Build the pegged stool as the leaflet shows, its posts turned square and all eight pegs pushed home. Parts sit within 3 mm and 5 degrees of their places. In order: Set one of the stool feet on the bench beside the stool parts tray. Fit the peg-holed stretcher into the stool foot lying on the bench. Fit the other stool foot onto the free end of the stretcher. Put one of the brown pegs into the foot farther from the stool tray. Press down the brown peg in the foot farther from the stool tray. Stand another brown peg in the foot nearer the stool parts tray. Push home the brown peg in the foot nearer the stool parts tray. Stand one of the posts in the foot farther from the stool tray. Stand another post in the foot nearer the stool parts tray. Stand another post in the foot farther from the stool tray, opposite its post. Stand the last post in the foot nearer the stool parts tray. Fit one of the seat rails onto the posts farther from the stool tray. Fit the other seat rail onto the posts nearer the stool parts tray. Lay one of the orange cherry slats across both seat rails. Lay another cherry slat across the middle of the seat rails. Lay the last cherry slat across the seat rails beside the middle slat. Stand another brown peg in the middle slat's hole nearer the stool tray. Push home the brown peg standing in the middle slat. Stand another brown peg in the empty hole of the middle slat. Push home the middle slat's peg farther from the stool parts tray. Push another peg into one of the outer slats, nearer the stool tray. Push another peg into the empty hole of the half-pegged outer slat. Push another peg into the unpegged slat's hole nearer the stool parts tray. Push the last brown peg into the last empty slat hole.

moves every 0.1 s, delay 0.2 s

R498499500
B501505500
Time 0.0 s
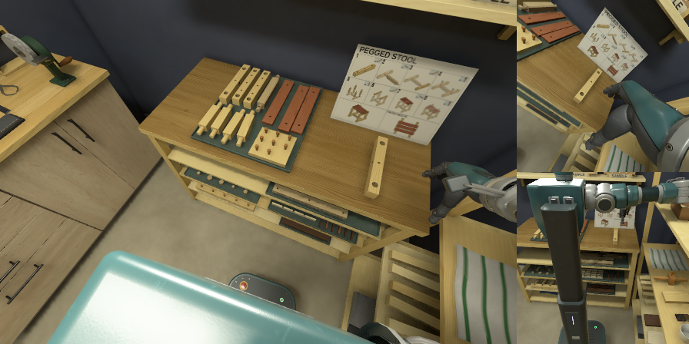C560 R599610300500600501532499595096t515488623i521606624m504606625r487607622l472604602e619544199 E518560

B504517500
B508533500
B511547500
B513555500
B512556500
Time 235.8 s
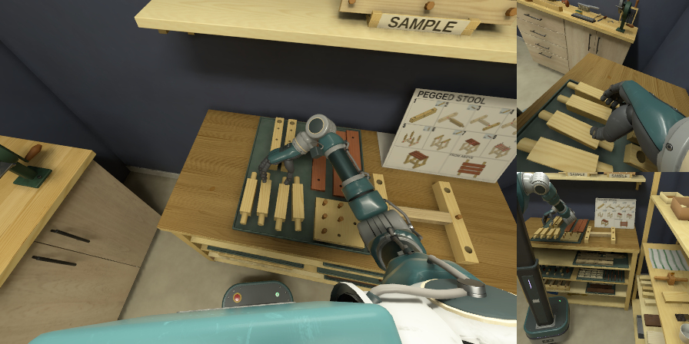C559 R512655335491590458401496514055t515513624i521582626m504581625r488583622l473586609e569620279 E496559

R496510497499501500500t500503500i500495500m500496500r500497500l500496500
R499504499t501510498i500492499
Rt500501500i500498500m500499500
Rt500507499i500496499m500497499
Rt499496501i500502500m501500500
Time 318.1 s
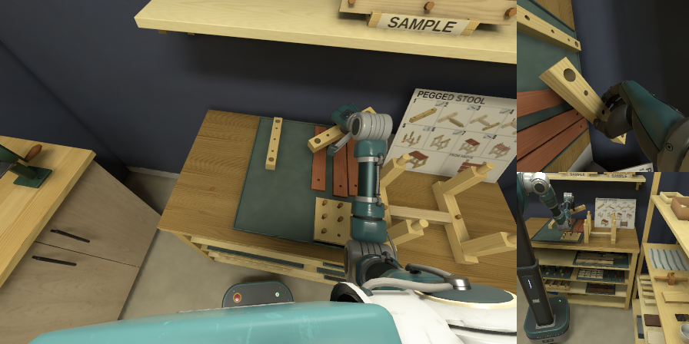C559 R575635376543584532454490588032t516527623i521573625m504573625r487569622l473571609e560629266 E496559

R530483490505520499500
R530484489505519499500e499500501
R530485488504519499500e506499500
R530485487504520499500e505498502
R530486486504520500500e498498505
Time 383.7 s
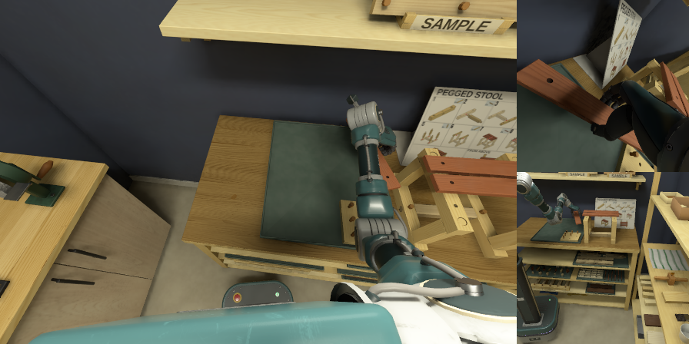C559 R599649365508600502598492519046t516517624i521577625m504578625r487579621l473574609e567622276 E496559

R476480488501480497500
R476479489501481497500
R476480488500481497500
R476479488501481497500t499532491r501496500
R476480488501481498500e515498485
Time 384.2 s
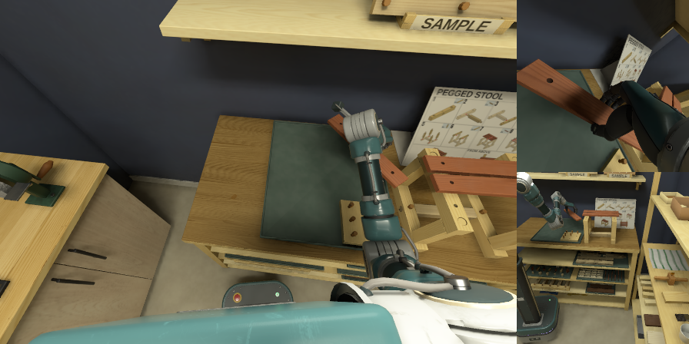C559 R588639360512599508585486551046t516517624i521577625m504578625r487579621l473574609e571626265 E496559

R476480488501481498500
R476480488501481497500
R476480488501480497500
R476479488501480497500
R477479488501481497500
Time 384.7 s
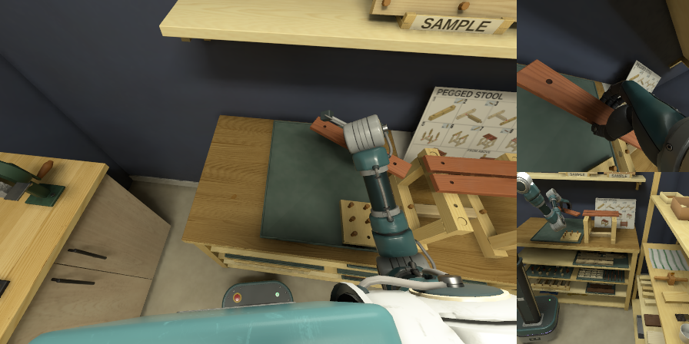C559 R577630354514598514563481575046t515517624i521577625m504578626r488579622l473574609e577625258 E496559

R477480488501481497500
R477480488500481498500
R477480488500481498500
R478480489501481497500
R479482489501482497500
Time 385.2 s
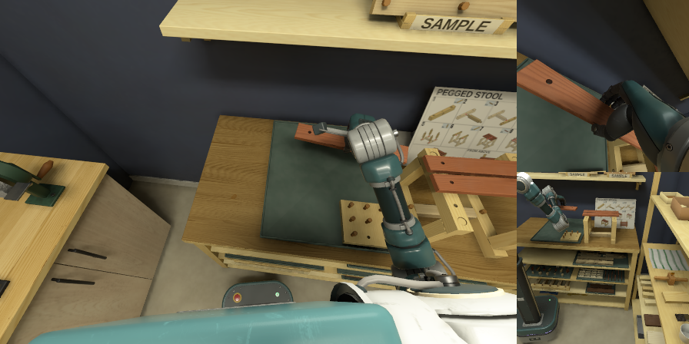C559 R566620349513597520533477592046t515517624i521577625m504578626r488579622l473574609e583623254 E496559

R483485491501486498500
R487489493501491499500
R493494496500495500500
R497497498
hold
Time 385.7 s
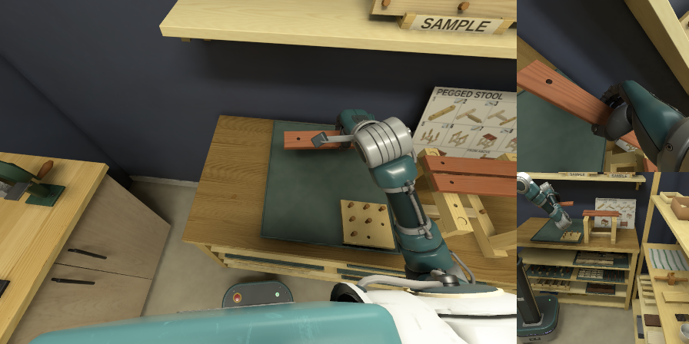C559 R557612345512596525507475596046t515517624i521577625m504578626r488579622l473574609e588619254 E496559

hold
hold
B500499497
Rt502532491m500489497r500495499 B500497487
B500494471
B499491455
